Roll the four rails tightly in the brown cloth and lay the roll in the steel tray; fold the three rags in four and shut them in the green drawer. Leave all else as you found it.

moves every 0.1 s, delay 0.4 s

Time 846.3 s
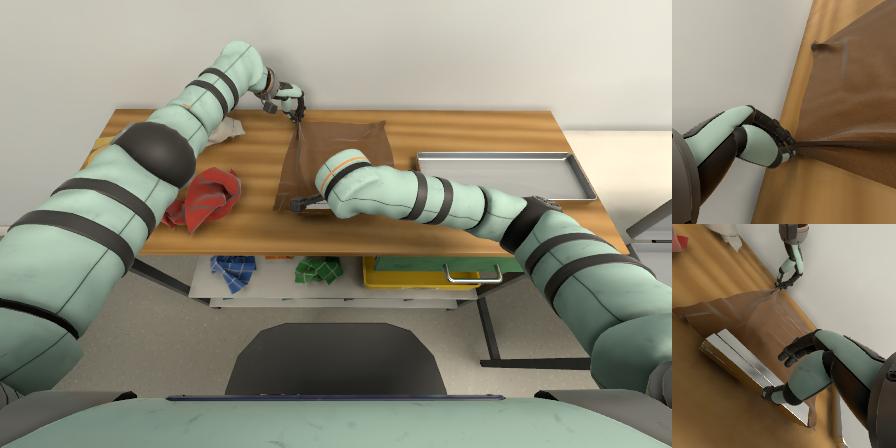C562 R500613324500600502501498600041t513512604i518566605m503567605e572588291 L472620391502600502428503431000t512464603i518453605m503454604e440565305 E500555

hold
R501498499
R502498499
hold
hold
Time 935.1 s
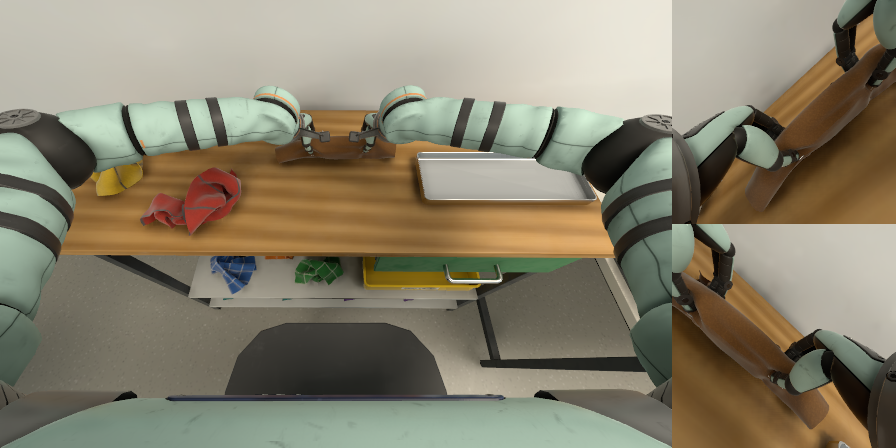C562 R517617361486599502495497600003t513532603i517548604m504549604e587559299 L483616361514599502495503400010t513470604i517447606m504447606e412558301 E500555

hold
Ri501486494
hold
Rm501491497 Lm500511495
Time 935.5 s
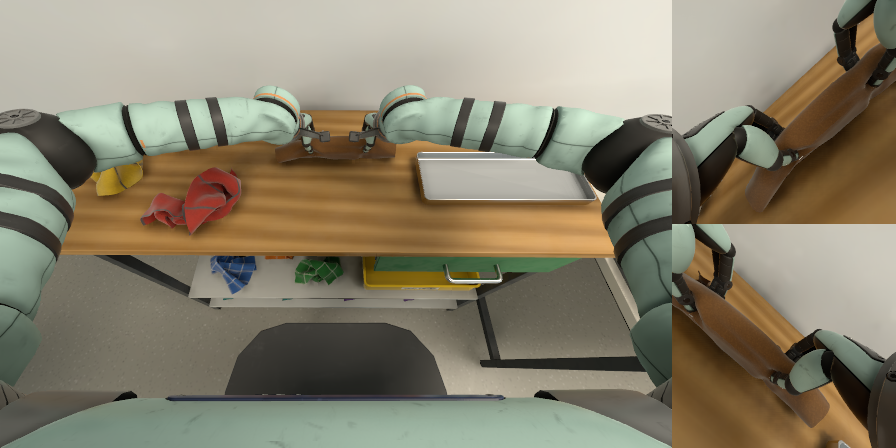C561 R517616361486599502495497600004t513532603i516549604m503549604e587559299 L483616361514599502495503400010t513469604i517447606m504447606e412558301 E500555

hold
hold
hold
hold
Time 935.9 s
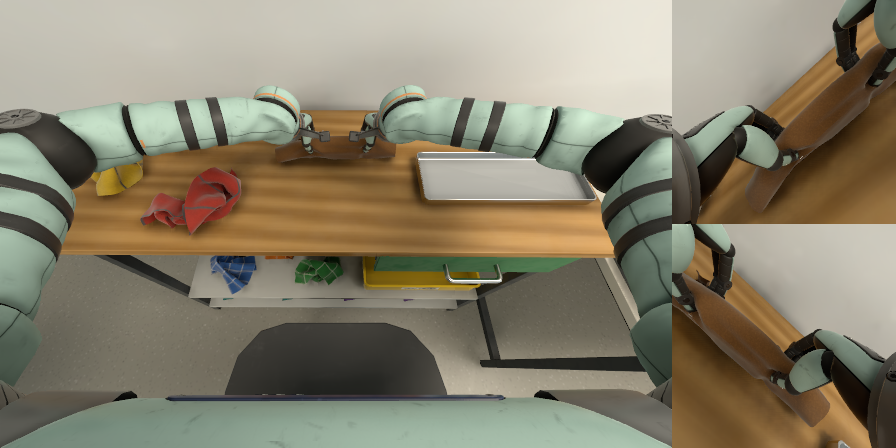C561 R517616361486599502495497600004t513532603i519548604m503549604e587559299 L483616361514599502495503400010t513469604i517447606m504447606e412558301 E500555

hold
hold
hold
hold
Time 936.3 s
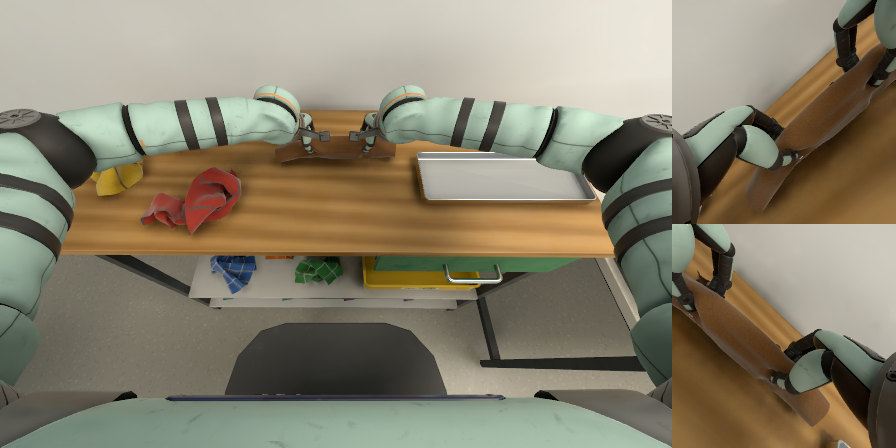C561 R517616361486599502495497600004t513532603i519548604m505549605e587558299 L483616361514599502495503400010t513469604i517447606m504447606e412558301 E500555

hold
hold
hold
hold
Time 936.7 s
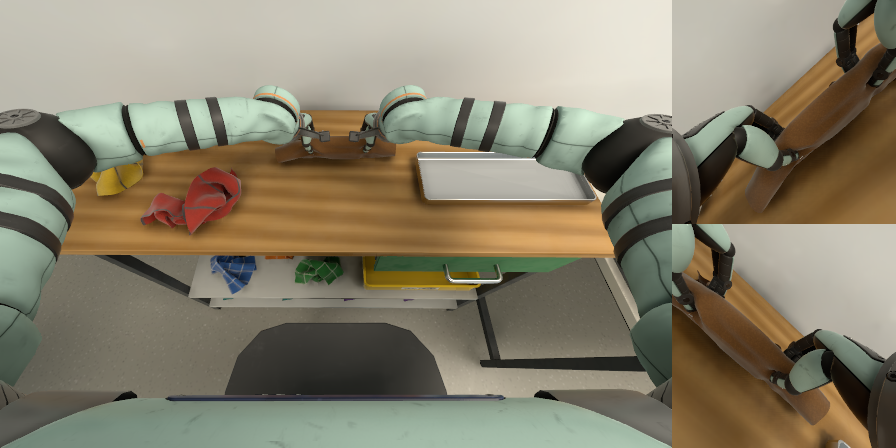C561 R517616361486599502495497600004t514532603i519548604m505549605e587559299 L483616361514599502495503400010t513469604i517447606m504447606e412558301 E500555

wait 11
R500496499 L500496499e501496501
R500494499t503529485i497483492m499489495 L500493499t504470484i500522490m500512494e500494501
R500491499500500500500t504530483i497482491 L500492498t504469483i500523490m500513494e500495501
R499489497t504531483 L500490497t504468483
R499489496i493484492m501490495 L500489497
R500489497 L500489497i503523490
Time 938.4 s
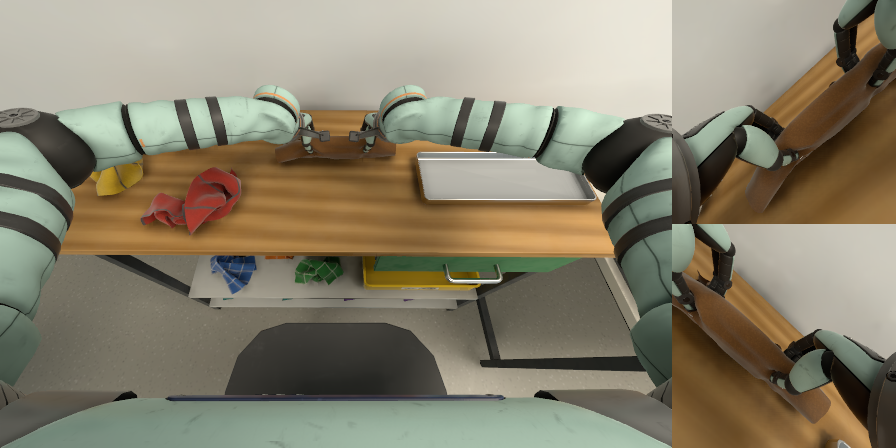C561 R517616361486599502495497600004t514532603i519548604m505549605e587558299 L483616361514599502495503400010t513470604i517447606m504447606e412557301 E500555

R500490498i495483492 L500490498
R500490498 L500491499i503524490
R500491498e499494502 L500492499
Re498495502
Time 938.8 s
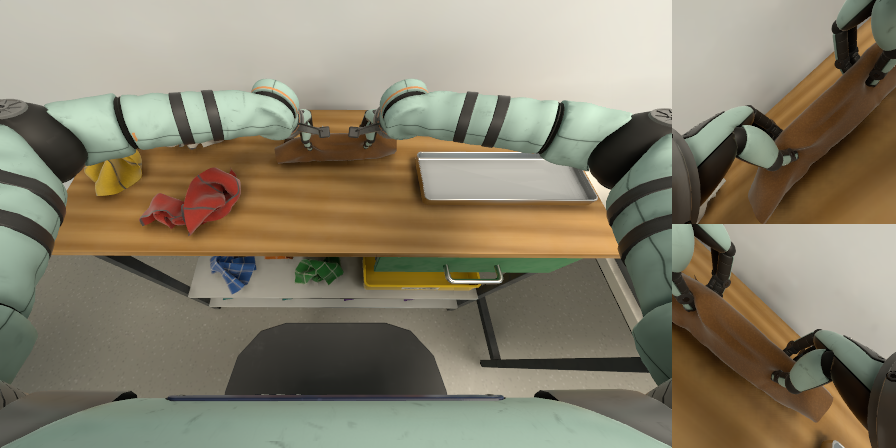C562 R517613361486599502495497600000t513535603i521546604m503545603e588556299 L483613360514599502495503400009t513469604i514447605m502447606e411554301 E500555

Ri497482491 Lt504468482i502524489
Lm502514494
hold
hold
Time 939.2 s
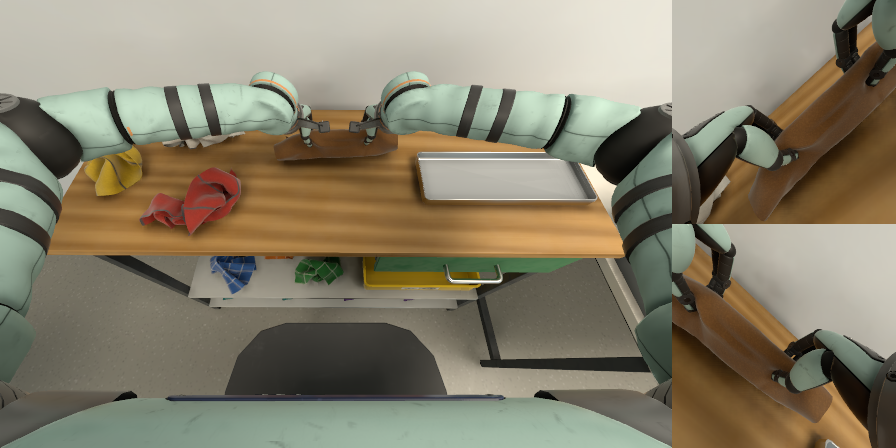C562 R517610360486599502495497600000t513535603i519547604m504545603e588554299 L483610360514599502495503400009t513469604i514447606m502447606e411553301 E500555

hold
Lm500514493
hold
hold
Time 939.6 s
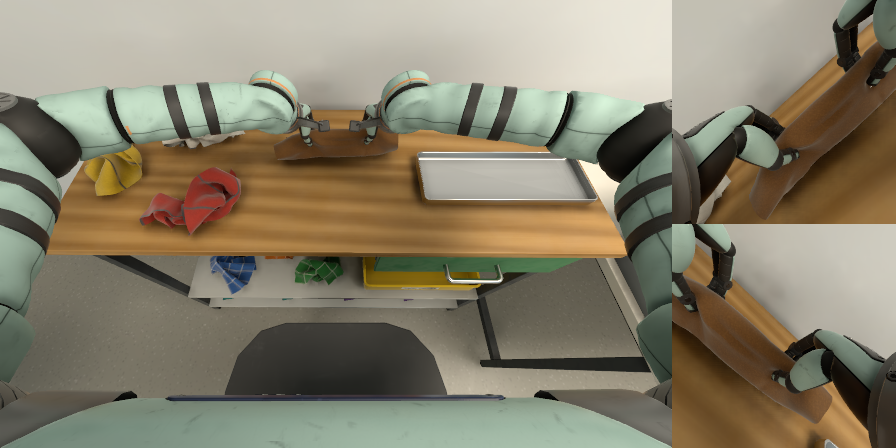C562 R517610360486599502495497600000t513535603i518547604m503545603e588554299 L483610360514599502495503400009t515469604i518447606m504447606e411553301 E500555

hold
hold
hold
hold
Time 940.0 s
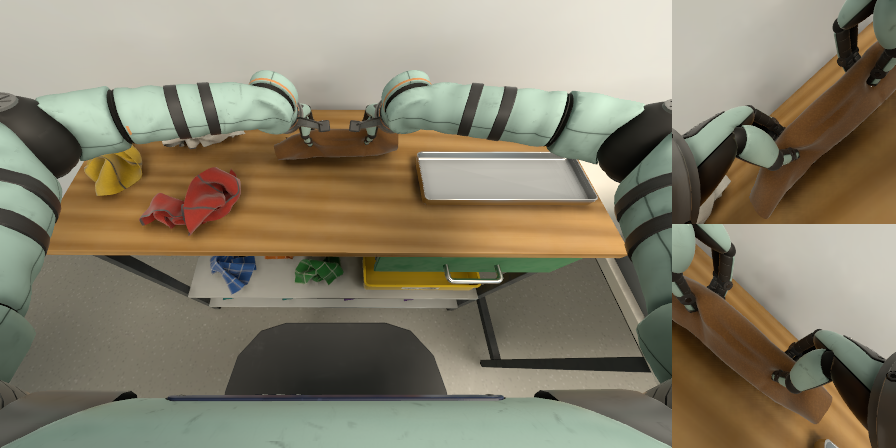C562 R517610360486599502495497600000t513535603i518547604m503545603e588554299 L483610360514599502495503400009t514469604i518447606m504447606e411553301 E500555

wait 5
R500494498 L500495498
R500492498 L500493498
R500492498 L500491498
R500492498 L500492497
R500492498 L500492497
R500492497 L500491498
R500491496 L500491497
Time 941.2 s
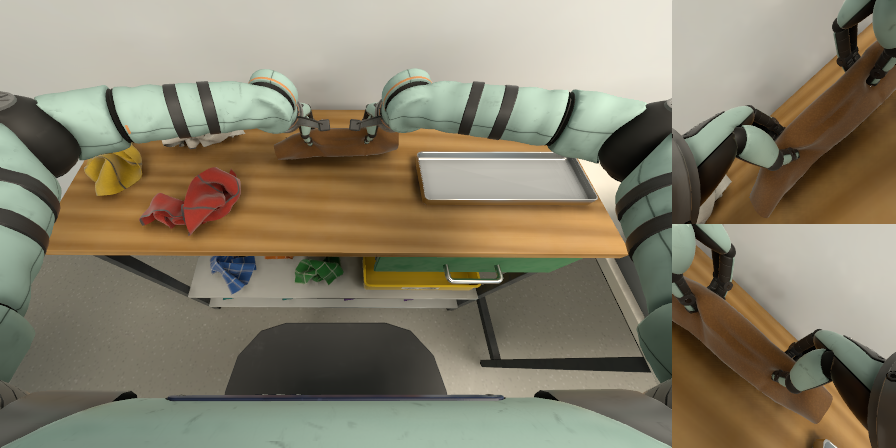C562 R517609360486599502495497600000t513535603i518547604m503545603e588553299 L483610360514599502495503400009t514469604i518447606m504447606e411553301 E500555

R500490496 L500490496
R500489495 L500490495
R500489495 L500490495
R499490495 L499490495
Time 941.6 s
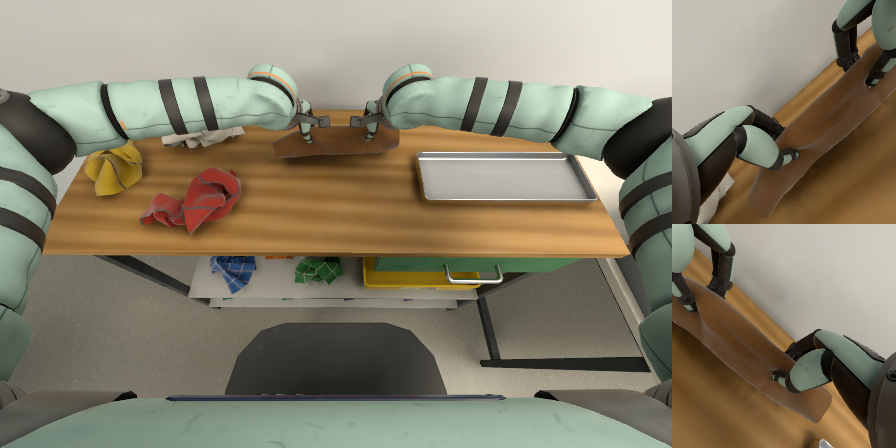C562 R517608360486599502495497600000t513535603i518547604m503545603e589552299 L483607360514599502495503400009t514469604i518447606m504447606e410551301 E500555

R500490495 L499490495
R500490495 L500490495
R500490496 L500490495
hold
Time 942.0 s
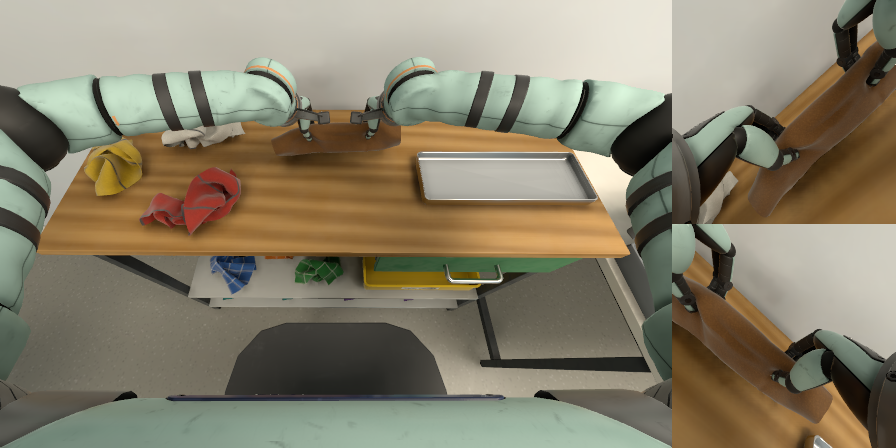C562 R517604359486599502495497600000t513535603i518547604m503545603e590551299 L483604359514599502495503400009t514469604i518447606m504447606e410550301 E500555

hold
R500497498
hold
hold
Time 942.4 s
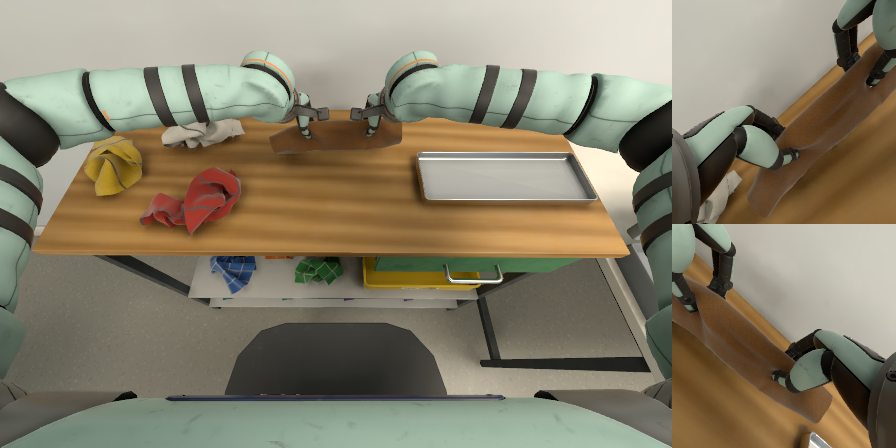C562 R516601358486599502495497600000t513535603i518547604m503545603e590549299 L483601357514599502495503400009t514469604i518447606m504447606e409548301 E500555

R502495495 L502495495
R505494492 L504494492
R506493491 L506493491
R506494491 L506494491
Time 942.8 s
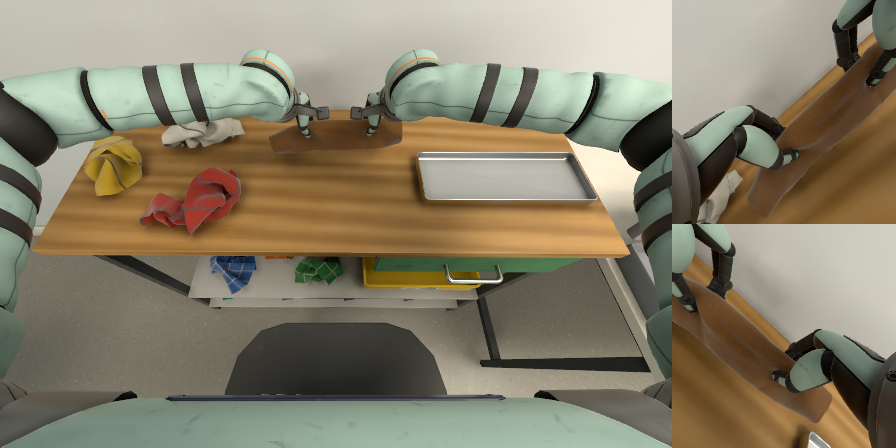C562 R516601357486599502495497600000t513535603i518547604m503544603e590549299 L483601357514599502495503400009t514469604i518447606m504447606e409548301 E500555

R506495491 L506495491
R507496490 L507496490
R508496489 L508497490
R508496489 L508497489
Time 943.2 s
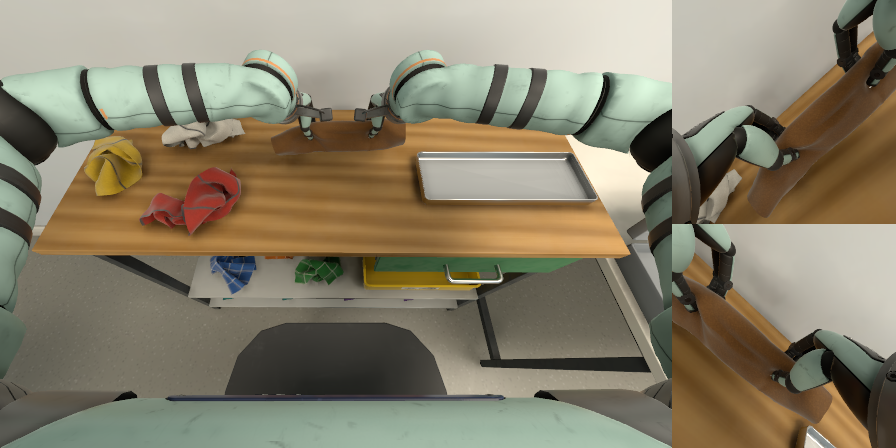C562 R518600355486599502495497600000t513535603i518547604m503544603e593548297 L485600355514599502495503400009t514469604i518447606m504447606e409547301 E500555

R509496490 L508496489
R508497489 L508496489
R508497489 L508497489
R508496490 L508497490
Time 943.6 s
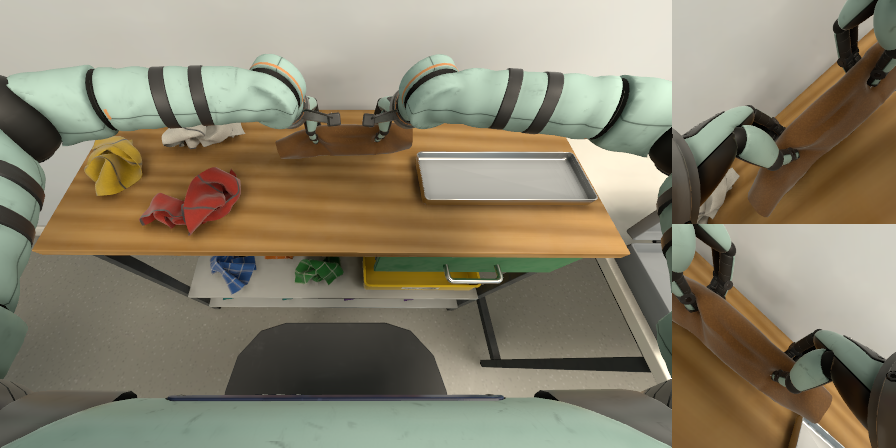C562 R521600352486599502495497600000t513535603i518547604m503544603e596547295 L488600352514599502495503400009t514469604i518447606m504447606e411547302 E500555

R508496490 L508496490
R508496489 L508496489
R508496489 L508497489
R507497490 L507497490
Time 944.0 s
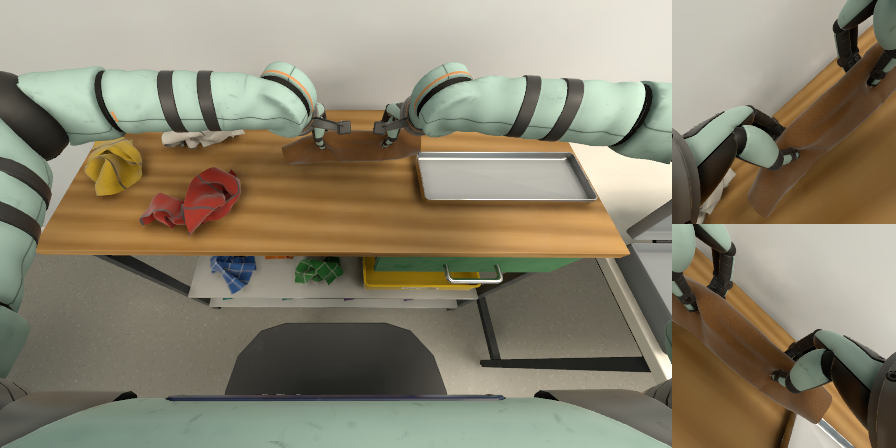C562 R525600348486599502495497600000t513535603i518547604m504544603e600547293 L492600348514599502495503400009t514469604i518447606m504447606e413547302 E500555

R506497492 L506497491
R505497493 L505497493
R504496494 L504496494
R503496495 L503496494
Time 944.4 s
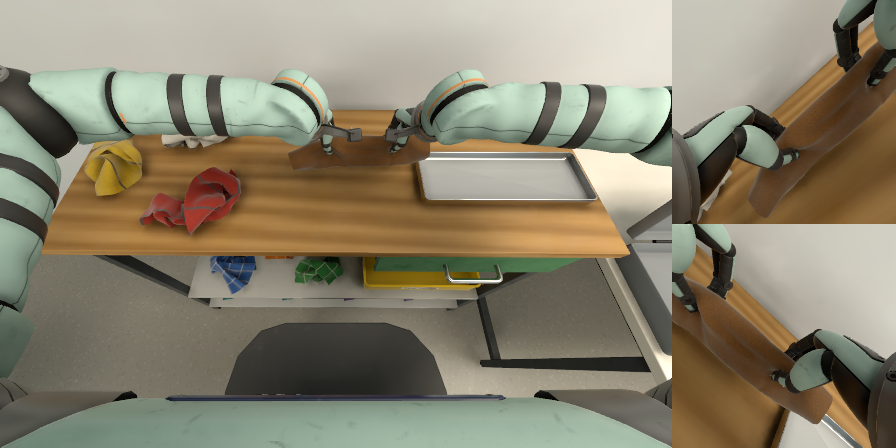C562 R529600344486599502495497600000t513535603i518547604m504544603e604546290 L495600344514599502495503400009t514469604i518447606m504447606e415547303 E500555

R502497496
L500497498
hold
L499497498
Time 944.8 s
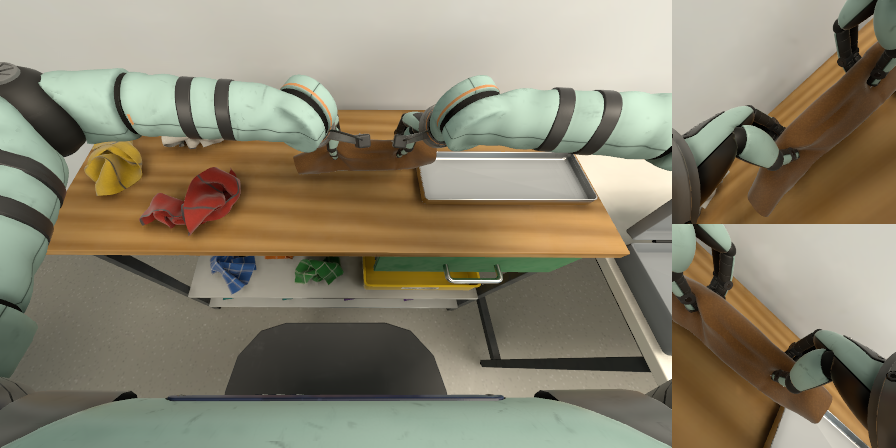C562 R531600341486599502495497600000t513535603i518547604m504544603e607545287 L498600341514599502495503400009t514469604i518447606m504447606e417547304 E500555

hold
hold
R499496498
hold
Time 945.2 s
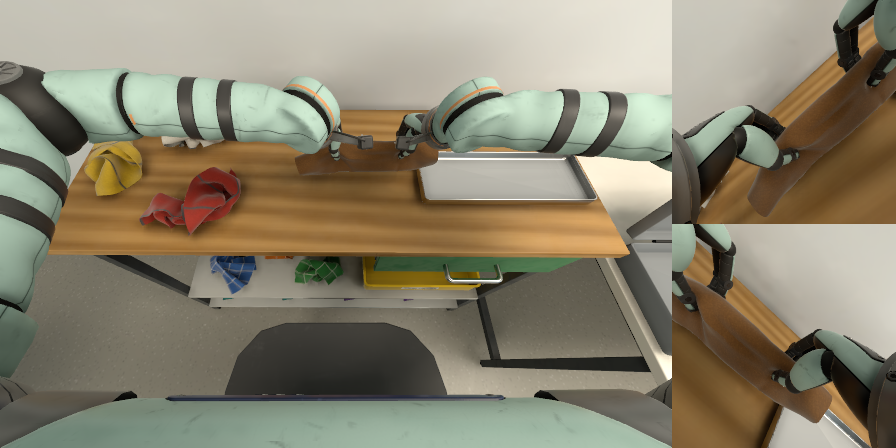C562 R532600341486599502495497600000t513535603i518547604m504544603e608545287 L499600341514599502495503400009t514469604i518447606m504447606e418547304 E500555

R499496498 L499496498
hold
hold
hold
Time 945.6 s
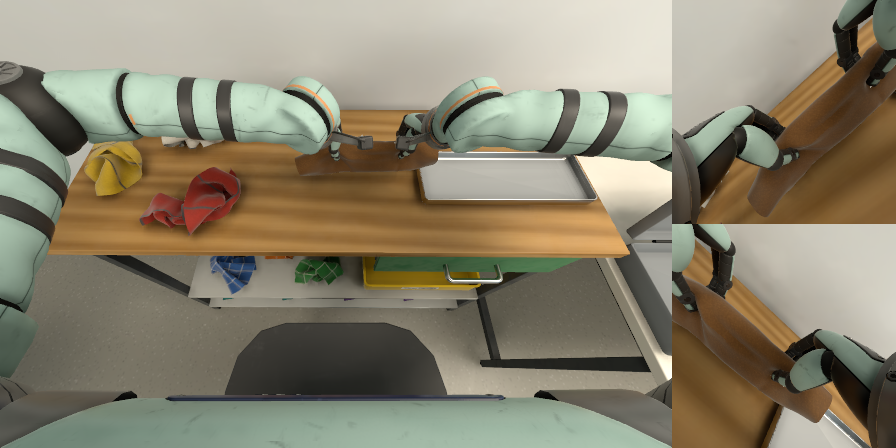C562 R532600341486599502495497600000t513535603i518547604m504544603e608545287 L498600340514599502495503400009t514469604i518447606m504447606e418547304 E500555

B500498500
B500492500
B500481500
B500470500
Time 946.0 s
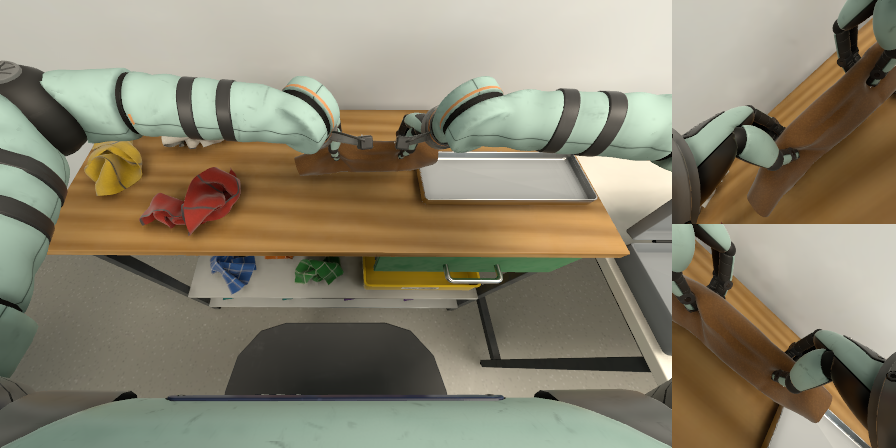C562 R532600340486599502495497600000t513535603i518547604m504544603e608545287 L498600340514599502495503400009t514469604i518447606m504447606e417547304 E500555

B500460500
B500451499
B500444499
B500439499
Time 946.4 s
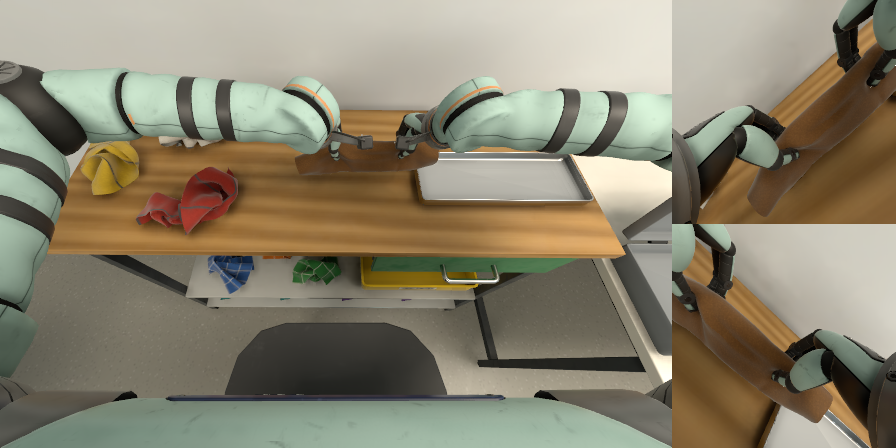C562 R532600340487599502495497600000t513535603i518547604m504544603e610545287 L499600340514599502495503400009t514469604i518447606m504447606e420547304 E500555

B500436500
B500435500
B500436499
B500439499
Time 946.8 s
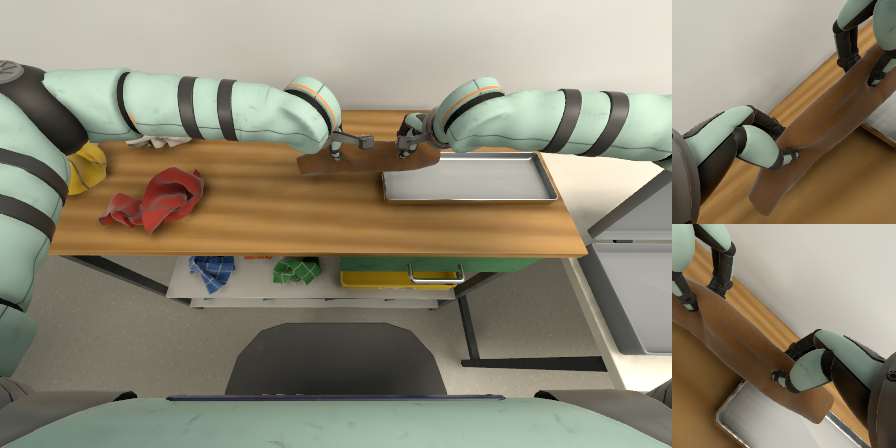C562 R532600340486599502495497600000t513535603i518547604m504544603e608545287 L499600340514599502495503400009t514469604i518447606m504447606e418547304 E500555

B500444499
B500451500
B500460500
B500470500
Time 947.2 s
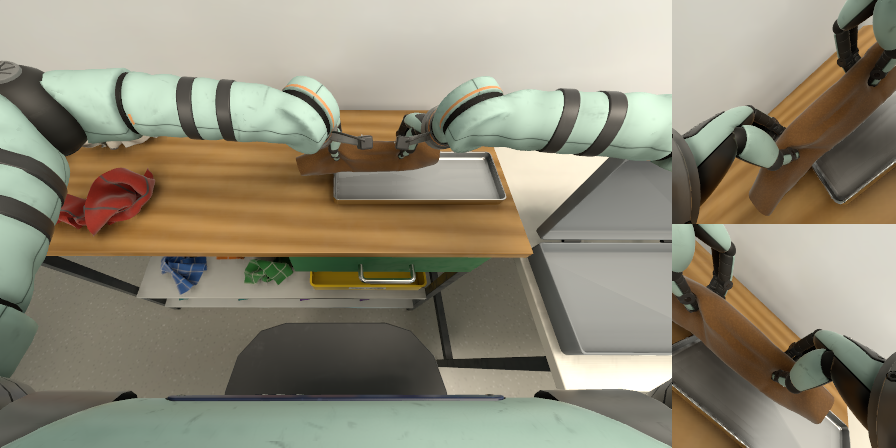C562 R531600340486599502495497600000t513535603i518547604m504544603e610545287 L498600340513599502495503400009t514469604i518447606m504447606e420547304 E500555

B500481500
B500491500
hold
hold
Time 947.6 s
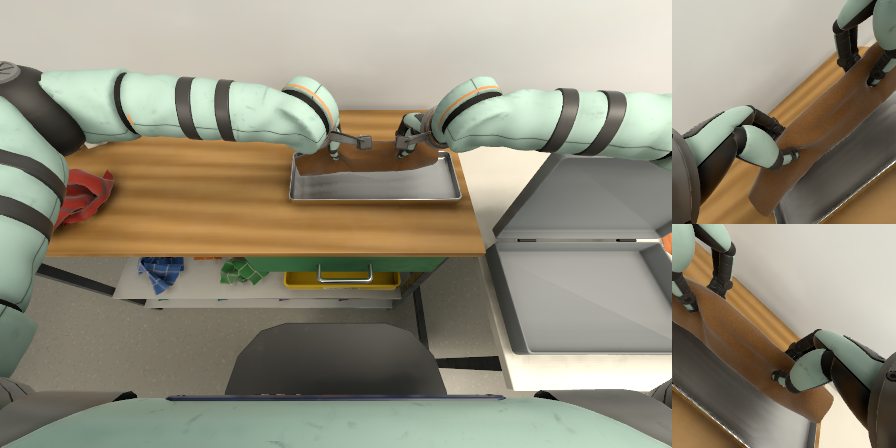C562 R531600340486599502495497600000t513535603i518547604m504544603e607545287 L497600340513599502495503400009t514469604i518447606m504447606e417547304 E500555

hold
hold
hold
hold
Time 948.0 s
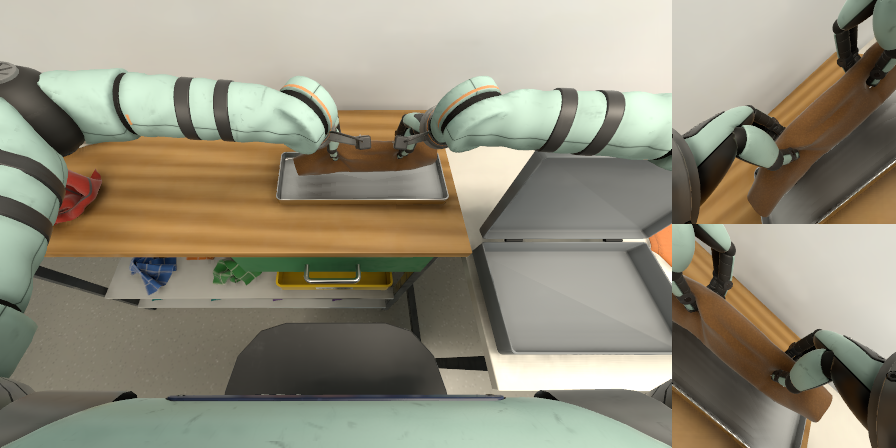C562 R531600340486599502495497600000t513535603i518547604m504544603e606545287 L498600340513599502495503400009t514469604i518447606m504447606e416547304 E500555

hold
hold
R499497495 L499498495
R500497491 L499498491
